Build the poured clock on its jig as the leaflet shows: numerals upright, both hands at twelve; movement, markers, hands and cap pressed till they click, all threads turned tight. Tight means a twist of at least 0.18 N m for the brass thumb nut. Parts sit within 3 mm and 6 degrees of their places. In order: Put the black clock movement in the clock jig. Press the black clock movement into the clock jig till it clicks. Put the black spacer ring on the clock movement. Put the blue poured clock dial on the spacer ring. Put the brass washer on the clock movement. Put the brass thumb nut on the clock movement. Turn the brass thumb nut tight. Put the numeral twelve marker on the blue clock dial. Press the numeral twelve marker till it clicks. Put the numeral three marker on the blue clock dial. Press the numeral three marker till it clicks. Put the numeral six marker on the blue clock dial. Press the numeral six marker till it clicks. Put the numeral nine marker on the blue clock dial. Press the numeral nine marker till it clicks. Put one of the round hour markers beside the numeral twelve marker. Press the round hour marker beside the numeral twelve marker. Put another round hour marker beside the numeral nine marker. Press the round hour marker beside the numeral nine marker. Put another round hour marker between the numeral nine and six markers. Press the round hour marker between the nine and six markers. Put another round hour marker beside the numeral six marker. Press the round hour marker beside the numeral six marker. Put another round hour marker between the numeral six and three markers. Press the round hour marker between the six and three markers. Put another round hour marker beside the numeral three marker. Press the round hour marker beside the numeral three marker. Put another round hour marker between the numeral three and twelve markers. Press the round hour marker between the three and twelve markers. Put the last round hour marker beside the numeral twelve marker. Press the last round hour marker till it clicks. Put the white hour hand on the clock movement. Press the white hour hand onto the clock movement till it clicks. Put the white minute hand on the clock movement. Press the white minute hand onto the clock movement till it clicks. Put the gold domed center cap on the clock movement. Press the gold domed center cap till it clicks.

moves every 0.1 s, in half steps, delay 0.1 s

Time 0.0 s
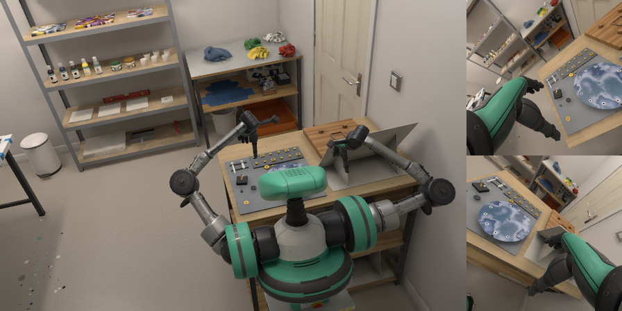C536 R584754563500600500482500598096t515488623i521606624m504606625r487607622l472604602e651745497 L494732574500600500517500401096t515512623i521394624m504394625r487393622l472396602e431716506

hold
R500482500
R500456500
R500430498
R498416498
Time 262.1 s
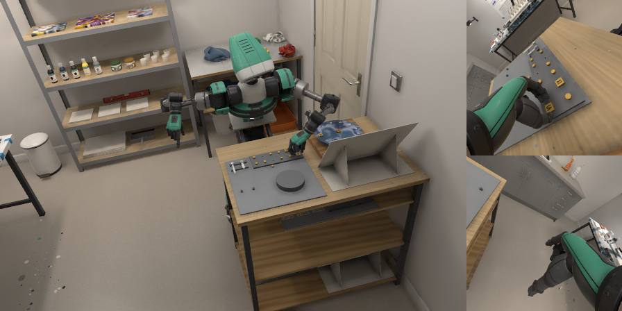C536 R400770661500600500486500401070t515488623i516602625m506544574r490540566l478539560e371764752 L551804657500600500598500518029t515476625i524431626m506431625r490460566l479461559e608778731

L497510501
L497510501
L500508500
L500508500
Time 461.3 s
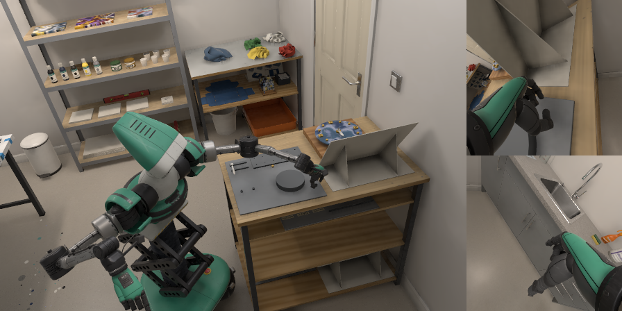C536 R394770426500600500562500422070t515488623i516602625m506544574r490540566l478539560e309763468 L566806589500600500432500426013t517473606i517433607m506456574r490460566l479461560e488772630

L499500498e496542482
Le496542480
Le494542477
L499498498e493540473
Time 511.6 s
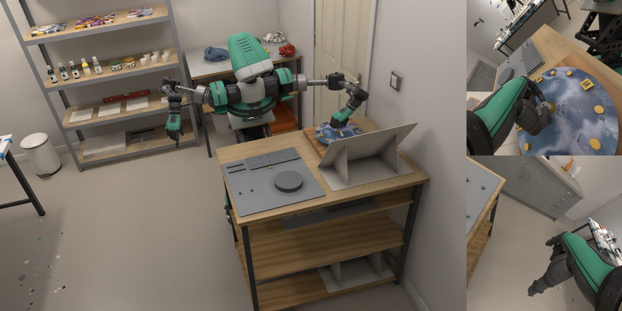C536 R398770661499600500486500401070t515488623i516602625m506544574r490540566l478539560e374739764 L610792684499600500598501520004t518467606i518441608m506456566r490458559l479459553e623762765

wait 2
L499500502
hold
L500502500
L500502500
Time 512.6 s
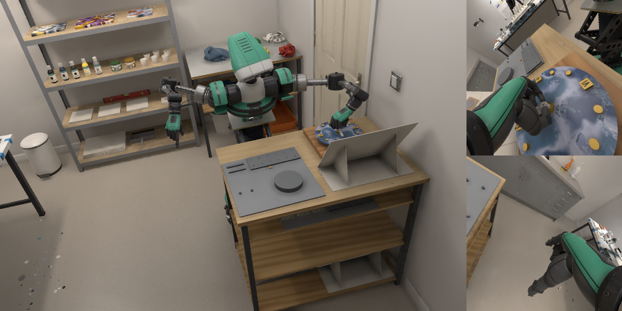C536 R398770661499600500486500401070t515488623i516602625m506544574r490540566l478539560e374739764 L610793684499600500598501520004t518467606i518441608m506456566r490458559l479459553e624762765

Lt500497498i501505498
L501504498t500496498m500500499r500499499l500500499
Li501506497m500499498r500499498l500499498
Lt500495498
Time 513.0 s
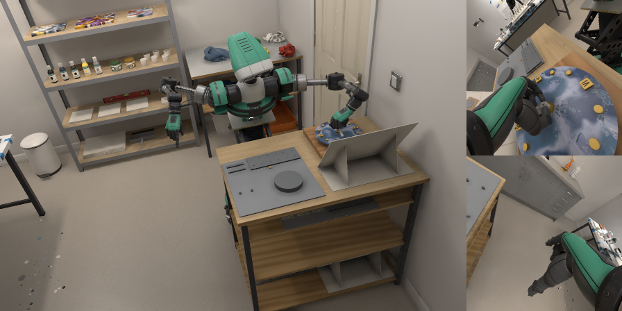C536 R398770661499600500486500401070t515488623i516602625m506544574r490540566l478539560e374739764 L610793684499600500598501520004t518467606i518441608m506456565r490458558l478459553e624762765

L502504501i501507497m500499498r500499498
hold
L500504500
L500506500
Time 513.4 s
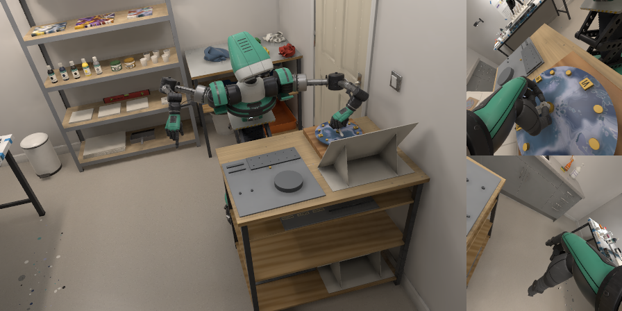C536 R398770661499600500486500401070t515488623i516602625m506544574r490540566l478539560e374739764 L610793684499600500598501520004t518467606i518441608m506455563r490457556l478458552e624762765

L500508500
L500500500
hold
hold
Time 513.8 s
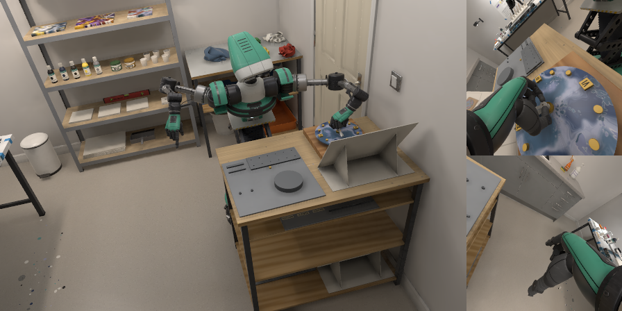C536 R398770661499600500486500401070t515488623i516602625m506544574r490540566l478539560e374739764 L610793684499600500598501520003t518467606i518442608m506455563r490457556l478458552e624762765

hold
hold
hold
hold
L500502500
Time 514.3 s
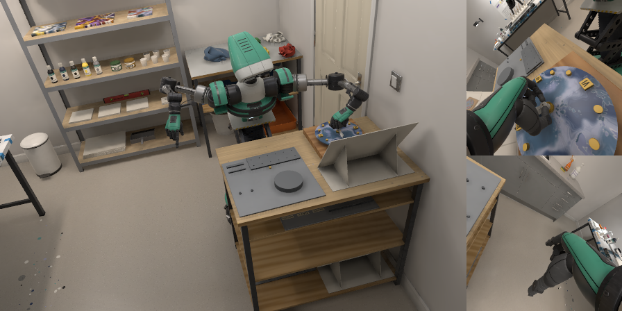C536 R398770661499600500486500401070t515488623i516602625m506544574r490540566l478539560e374739764 L610793684499600500598501520003t517467606i518442608m506455563r490457556l478458552e624762765

L500506500
L503508499
L503510499
hold
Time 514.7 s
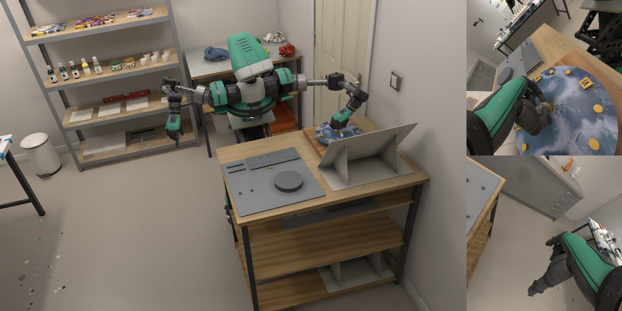C536 R398770661499600500486500401070t515488623i516602625m506544574r490540566l478539560e374739764 L610794684499600500598501520003t517467606i518442608m506455563r490457556l478458552e624762765

hold
L500502500
hold
hold
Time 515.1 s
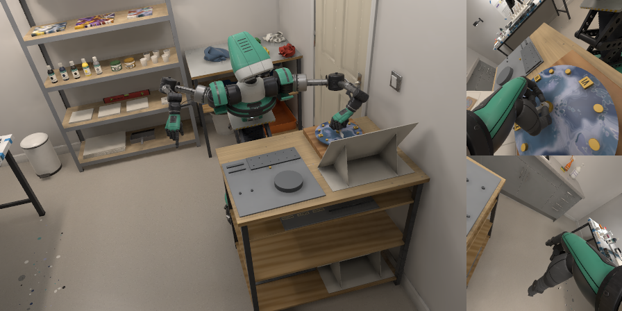C536 R398770661499600500486500401070t515488623i516602625m506544574r490540566l478539560e374739764 L610794684499600500598501520003t518467606i518442608m506455563r490457556l478458552e624762765

L500500500
Li501506497l500500499
L500498500t500498499i500502499l500500499
Lt500501500i500499500l500500501
Lt500502500i500499500l500500501
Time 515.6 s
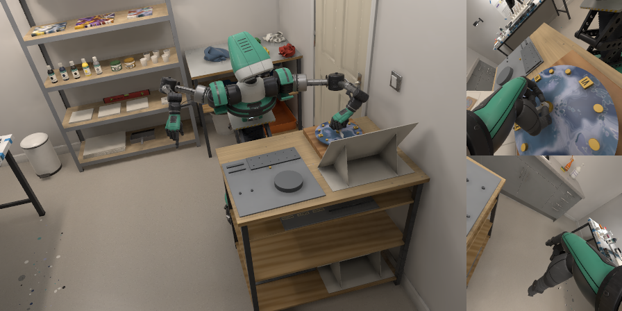C536 R398770661499600500486500401070t515488623i516602625m506544574r490540566l478539560e374739764 L610794684499600500598501520003t518467606i518441608m506455563r490457556l478458551e624762765

L500500500t500503501i500498500
Lt500503501i500498500
Lt499505500i499494500m500500501r500501501
Lt500503499m500501505r500502503l501502503
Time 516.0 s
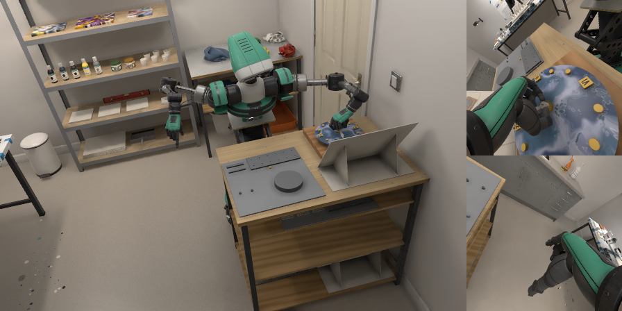C536 R398770661499600500486500401070t515488623i516602625m506544574r490540566l478539560e374739764 L610794684499600500598501520008t518470607i518439608m506455563r490457556l477458552e624762765

Lm500500506r500503504l501501502
Lm500500506r500501506l501502505
L500498500m500501505r500501505l501500503
L500494500m500501504r500500504l500500503
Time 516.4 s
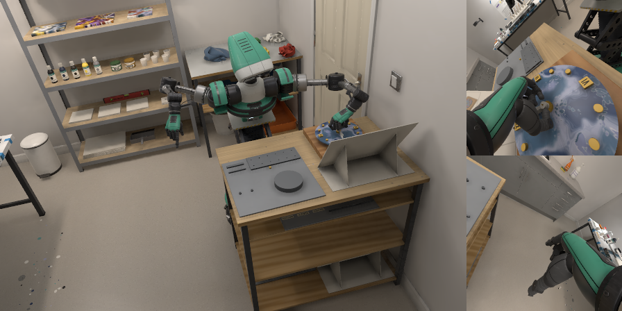C536 R398770661499600500486500401070t515488623i516602625m506544574r490540566l478539560e374739764 L610794684499600500598501520013t517473606i517434608m506455569r490460561l478460555e624762765

L500488500m500501503l500500502
L500486500r500500502
L500486500500496500500t500498501i500503500m500500501l501501502
L500490500500464500500t500499500i500502499
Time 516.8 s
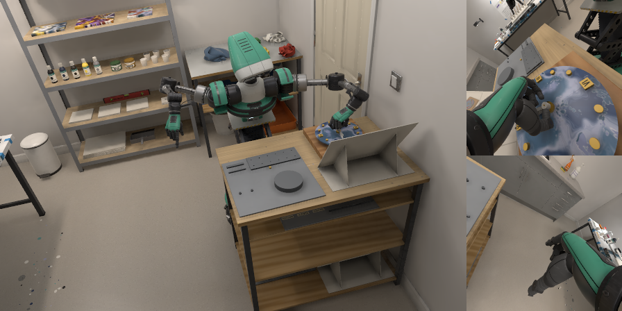C536 R398770661499600500486500401070t515488623i516602625m506544574r490540566l478539560e374739764 L610793684499600500598501520012t518473606i517434608m506457573r490460565l478460558e624762765

L500496500500426500500t500497499i501504498m500500499r500500499l501500500
L501500503500406500500t500497500i500502500m500500501r500500501l500500501
L501500503500402500500t500499500i500502500m500500501r499500500l500499500
L499500502500400500500r500500501l500500501
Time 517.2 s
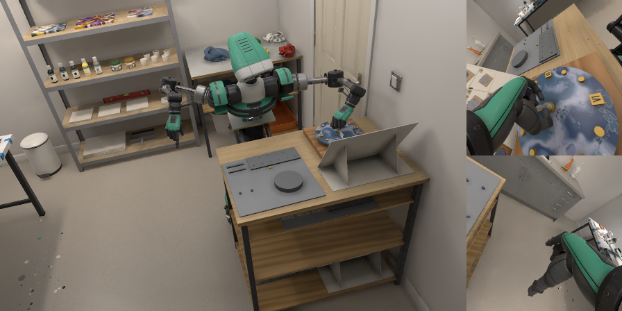C536 R398770661499600500486500401070t515488623i516602625m506544574r490540566l478539560e374739764 L610792684499600501581500559008t518470606i518437607m506457573r490460565l479461559e624761776

L498500499501400498500
L498500499501402498500t500497499i500503499m500500499r500500499l500500499
L500498500498402499500t500500501i500501500m500499500r500500499l500500499
L500498500498400499500t500498499i500502499m500500499
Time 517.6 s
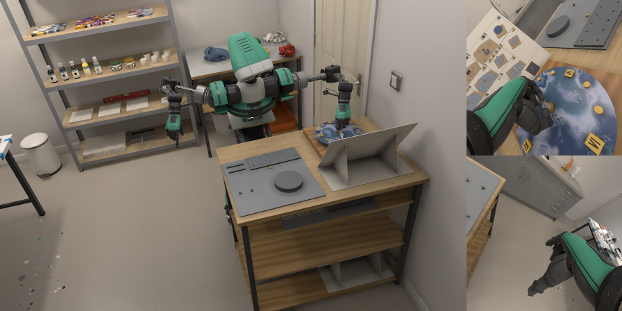C536 R398770661499600500486500401070t515488623i516602625m506544574r490540566l478539560e374739764 L610792684499600501523499597007t518469606i518438607m506457574r490460566l479461560e623760788

L500498500498404499500t500499501i500501501m500500501r500500501l500500501
L503500499501436498500t500496501i500504501
L506500501501474498500t500496501i500504501
Lt500496500
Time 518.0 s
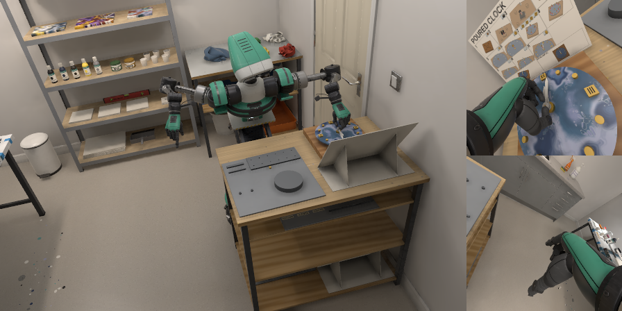C536 R398770661499600500486500401070t515488623i516602625m506544574r490540566l478539560e374739764 L610791684499600500462500592003t518467607i518440608m506457574r490460566l478461560e623760788

hold
L499504502t500502499i500501499
L500508500t500500498i501504498m500500499r500500499l501500499
L500510500t500498500i500501500m499500500l501500500
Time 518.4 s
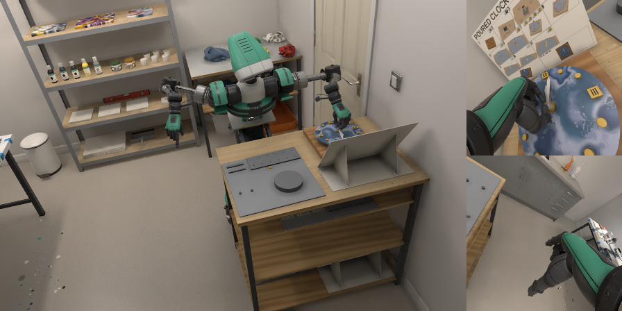C536 R398770661499600500486500401070t515488623i516602625m506544574r490540566l478539560e374739764 L611792684499600500460500592000t518465606i519444608m506457574r490460566l478461560e623760788

L500508500t500499500i500501500l500500499
Lt500497499i500502499m500500498r500500498l500500498
L500506500t501496498i501504498m500500497r500500497
Lm500500497r500500497l501499497
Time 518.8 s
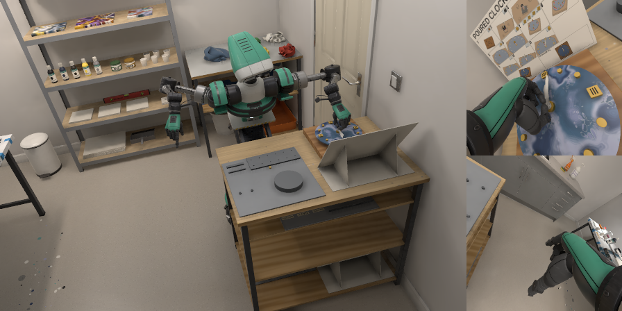C536 R398770661499600500486500401070t515488623i516602625m506544574r490540566l478539560e374739764 L611793684500600500460500592000t518463605i519446607m506457574r490460565l479461559e623760788

Lt500499500i500502500m500500497r500500497
Lm500500497r500500497l501499498
Li500501501m500500497r500500497l500500498
Lt500500501m500500497r500499498l500500498
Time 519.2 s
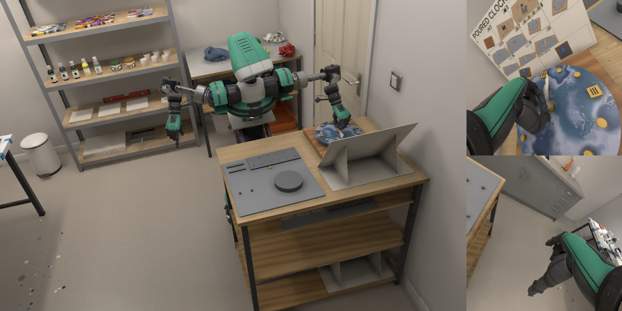C536 R398770661499600500486500401070t515488623i516602625m506544574r490540566l478539560e374739764 L611793684500600500460500592000t518461605i519448606m506457569r490460561l479460556e623760788

Lt500501501i500500501m500499498
L499504502i500499501m500500501r500499501l500500501
L499504502500492500500t500502501m500500503r500500502
L499504502500480500500m500500503r500500503l500501502
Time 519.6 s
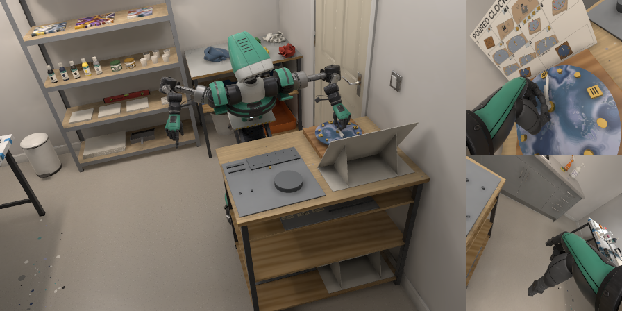C536 R398770661499600500486500401070t515488623i516602625m506544574r490540566l478539560e374739764 L611793684500600500460500592000t518462605i520448606m506456567r490459560l479460554e623760788

L499504502502476501500i499499501m500500503l501501502
L499504502502476501500r500500502
L499504502500484500500m500500502l500500502
L499504502500492500500r500500501
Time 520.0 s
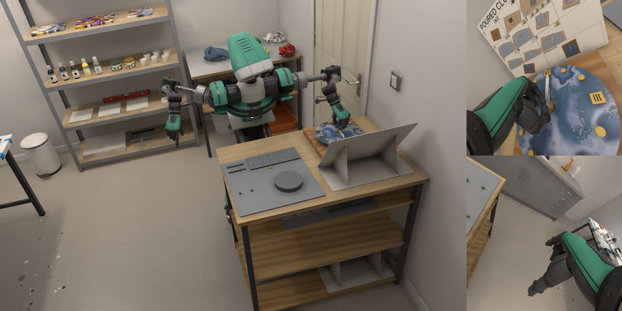C536 R398770661499600500486500401070t515488623i516602625m506544574r490540566l478539560e374739764 L611793684499600500447500585000t518462605i519447606m506457571r490459563l479461557e624760786

Lr500500501l500500501
Lm500500501
hold
hold
L502508501
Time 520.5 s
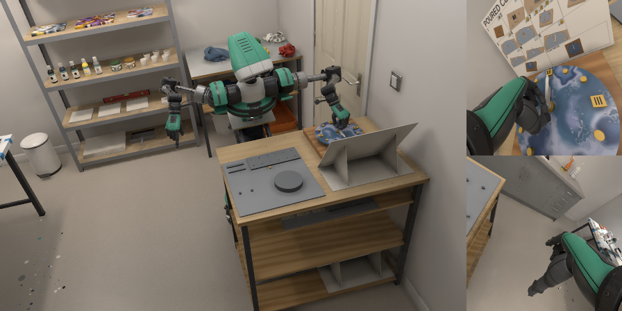C536 R398770661499600500486500401070t515488623i516602625m506544574r490540566l478539560e374739764 L611793684499600499444500583000t518462605i519447606m506457572r490459564l479461558e624760785

L500512500r500500501
L500516500
L499518502
L501518503t500499501i500501501m500500499r500500499l500500499
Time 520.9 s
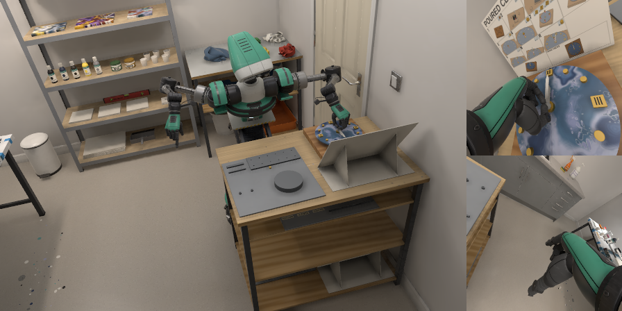C536 R398770661499600500486500401070t515488623i516602625m506544574r490540566l478539560e374739764 L611793684500600499444501583000t518463605i519447606m506457572r490459565l479461558e624760786

Lt500498500i500502500m500500497r500500497l500499498
Lt500497500i500503500
Lm500500497r500500497l501499498
L499516502t500498500m500500497r500500497l501499498
Lm500500497l500499498
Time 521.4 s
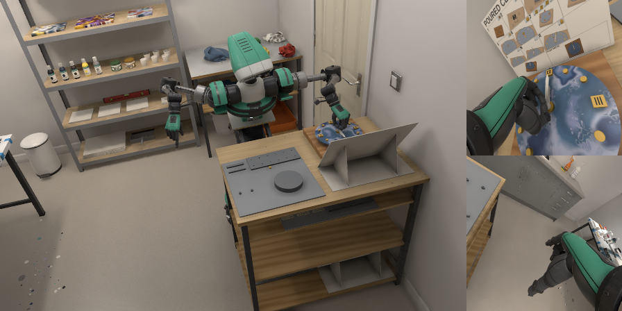C536 R398770661499600500486500401070t515488623i516602625m506544574r490540566l478539560e374739764 L611793684500600499444501583000t518461604i519448605m506457569r490459562l479460556e624760786

Lt500500501i500501501m500500497r500499497l500500498
L499518502m500499498
L499522502r499499499
Lm500499501
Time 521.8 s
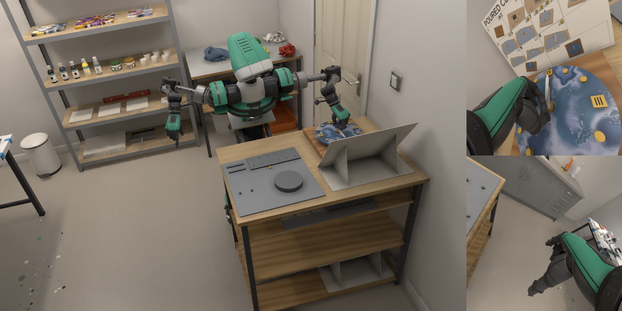C536 R398770661499600500486500401070t515488623i516602625m506544574r490540566l478539560e374739764 L611793684500600498444501583000t518461604i519448605m507456565r490458558l479459553e624760786

Lm500500501
Lt500499501i500502501
Lm500500499
Lm500500498r500499499l500499499
Lr500499498
L499520502t500499500r500499499
L499514502i500501500m500500501r500500501l500501500
L499506502t500501500i500499500r500501501l500501501
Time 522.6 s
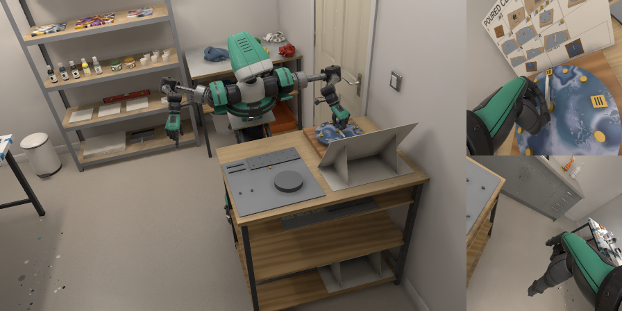C536 R398770661499600500486500401070t515488623i516602625m506544574r490540566l478539560e374739764 L611794684499600498444501583000t518461604i519448605m507456564r490457557l478459552e624760786

L499496502t500502500
L499488502t500501500
L499476502t500501500i500499500
L500472500t500506503i499492501m500501503r500500502l501501502
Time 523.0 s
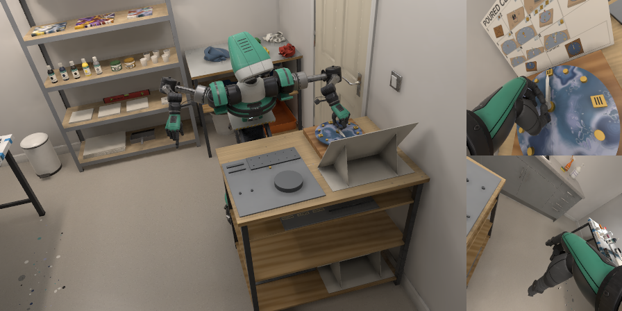C536 R398770661499600500486500401070t515488623i516602625m506544574r490540566l478539560e374739764 L611792684499600500444500583000t518463604i519447605m507456565r490458558l478459553e624760785

L500482500t500509501i498488502m500501505r500502503l501502503
L500494500t500509501i498489502m500500506r500503504l501501503
Lt500505501m500500505r500502503l501501503
Lm500500504r500500502
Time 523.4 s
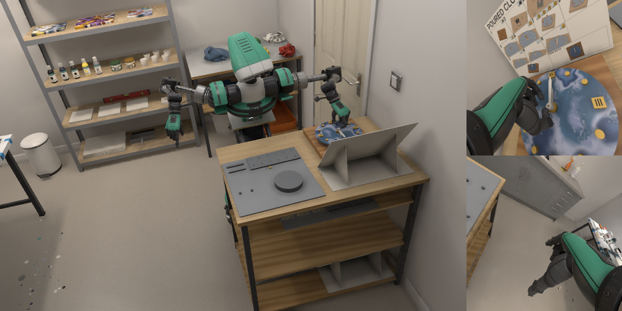C536 R398770661499600500486500401070t515488623i516602625m506544574r490540566l478539560e374739764 L611789684499600500444500583011t517472605i518435607m507457571r490461562l479461556e624760785

Li500499501r500500502
Lt500503504i499496506m499500505r500500502l500499501
Lt500513513i500484515m498495522r500499502
Lt501524517i502471516m498473543l500499501
Lt499532512i504471509m501448544r500499501l500500501
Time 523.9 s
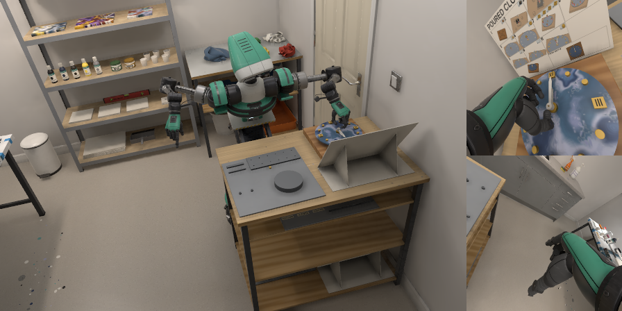C536 R398770661499600500486500401070t515488623i516602625m506544574r490540566l478539560e374739764 L611789684499600500444500583020t518477612i516426616m505457582r490461565l479461558e624760785

Lt500527503i503482501m501448526
Lt497514499i504494500m501465507
Lt498505499i504496500m501483500
hold
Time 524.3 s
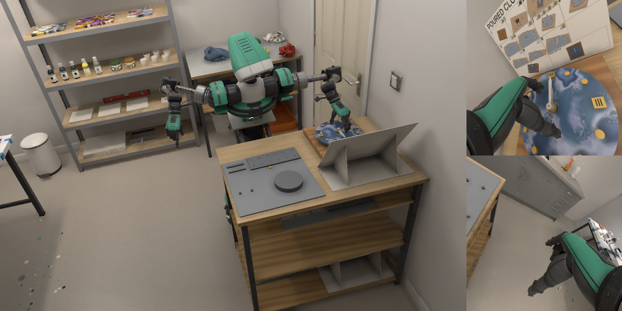C536 R398770661499600500486500401070t515488623i516602625m506544574r490540566l478539560e374739764 L611789684499600500444500583096t517511623i521396625m506401626r490460566l478461559e624760785

L496500498500502500500t500497501i501504501m500503500
L471500486500514500500t500492502i500510501m500511500
L443500471500528500500t500489501i500510500m500511500
L423500461500536500500t500488500i500507499m500511499
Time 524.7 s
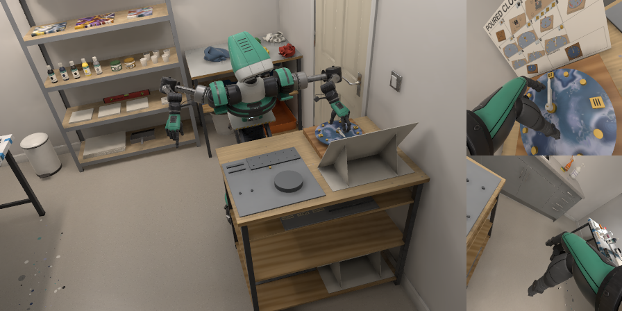C536 R398770661499600500486500401070t515488623i516602625m506544574r490540566l478539560e374739764 L609789683499600500447500585093t515509624i524401627m506400626r490460566l478461559e624760783

L418498459500538500500t499491499i500508499m500511499
L416498458500540500500t499490500i500511500m500512500
L418498459500540500500t500488500i500511500m500512500
L418500459499540502500t500488500i500512500m500512500
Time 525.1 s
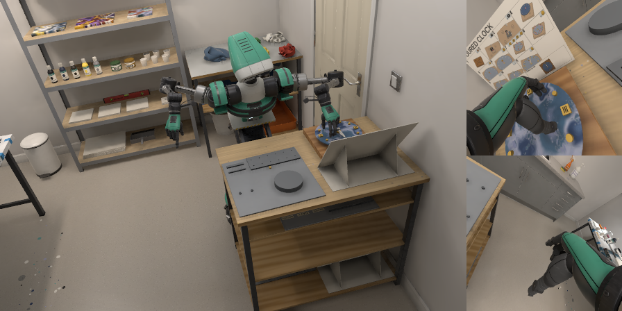C536 R398770661499600500486500401070t515488623i516602625m506544574r490540566l478539560e374739764 L590789674500600500476499597061t515493625i524416626m506417625r490460566l478461559e624763769

L418500459499538502500t500490500i500512500m500512500
L418500459499538502500t500490500i500512500m500511500e488506437
L417498461500540500500t500490500i500506500m500505500e484502435
L417498461498540499500t500501500m500501500
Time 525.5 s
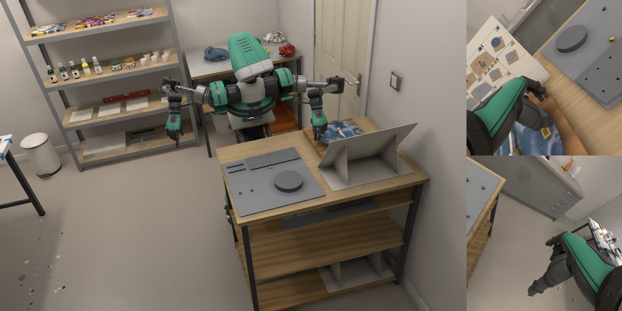C536 R398770661499600500486500401070t515488623i516602625m506544574r490540566l478539560e374739764 L574789667499600501500499600036t515481625i524429626m506430625r490460566l478461559e622765758

L415500460497540501500t501496499i500504499m500504499r500500499l500500499
L418500459499538502500t500498500i500502500m500502500r500500501l501500500
L418500459499538502500t500498500i500501500m500501500r500500501
L418498459499540502500t500494499i500503500m500502500r500500499l501500500
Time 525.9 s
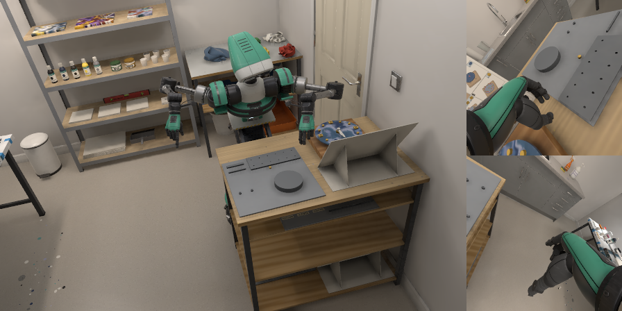C536 R398770661499600500486500401070t515488623i516602625m506544574r490540566l478539560e374739764 L557789659500600501529500596026t515475624i524434625m506434625r490460566l479461559e617767743

L418498459498540499500t500499500i500501500m500500501r500500499l500500501
L417498461498538499500t500495499i500502499m500502499l499500500e453498436
L417500461499538502500t500501500i500498500m500499500r500500501e448496438
L419500460499538502500
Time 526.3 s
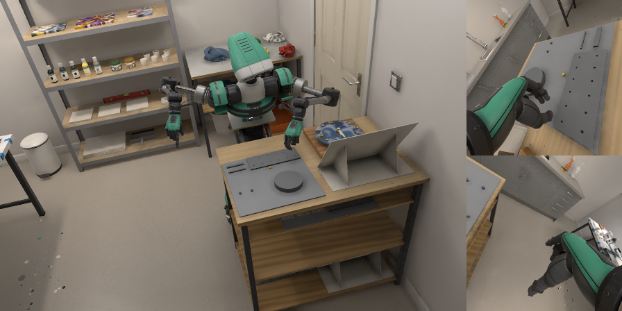C536 R398770661499600500486500401070t515488623i516602625m506544574r490540566l478539560e374739764 L539788650500600501555500584022t515472624i524436625m506435625r490460565l479461559e607767729

L421502461499540502500l501500500
L426506465497540501500
L435512469497538501500
L442530473497528501500
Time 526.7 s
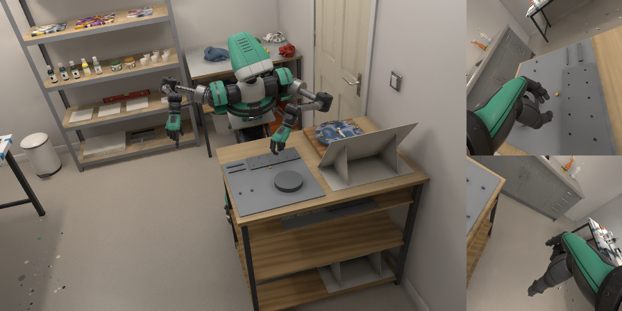C536 R398770661499600500486500401070t515488623i516602625m506544574r490540566l478539560e374738764 L522789643500600501576500565024t515473624i524434625m506434625r490460566l479461559e594768717

L451546477499518502500
L469550485500508500500
L487544494
L498528499
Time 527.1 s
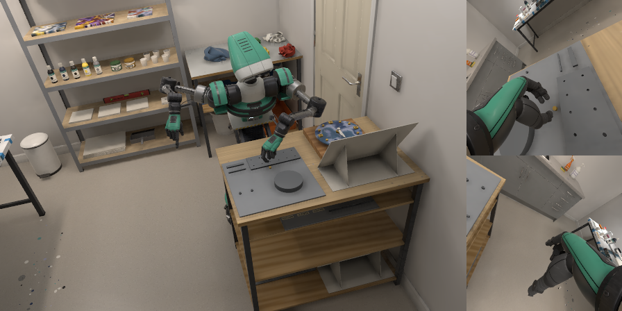C536 R398770661499600500486500401070t515488623i516602625m506544574r490540566l478539560e374738764 L512797638499600501585500552024t515473624i524434625m506434625r490460566l479461559e584771712

L499512502
hold
L500500500
hold
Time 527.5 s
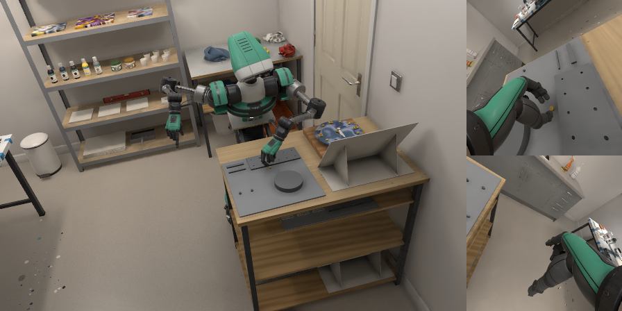C536 R398770661499600500486500401070t515488623i516602625m506544574r490540566l478539560e374738764 L512801638500600500585500552024t515473624i524434625m506434625r490460566l479461559e584773712

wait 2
L500502500
L500506500
L500510500
L500512500e504500502
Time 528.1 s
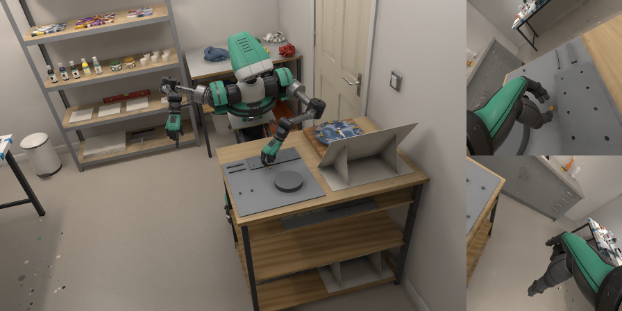C536 R398770661499600500486500401070t515488623i516602625m506544574r490540566l478539560e374738764 L512802638499600500585500552024t515473624i524434625m506434625r490460566l479461559e584774712

L500512500
L500510500
L500512500
L500512500
